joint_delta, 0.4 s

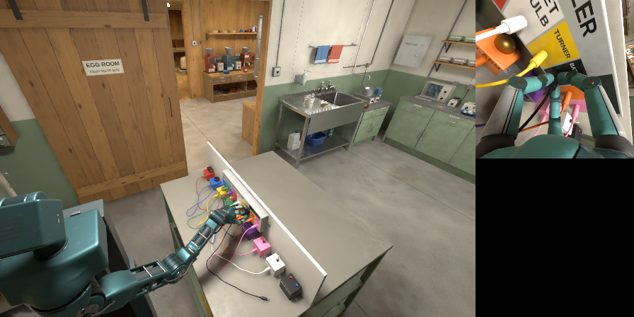R joints -110 47 68 22 -68 60, -166 682 1022, -1 90 -44, 86 23 45, 7, tips 0 -11 150, 12 7 151, -10 6 150. Torso joints 648. Base. Camera 521 224 1943, -72 42 -56, 49 87 3

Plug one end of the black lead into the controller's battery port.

R507504452519571442523t500528480i466480468m535480468
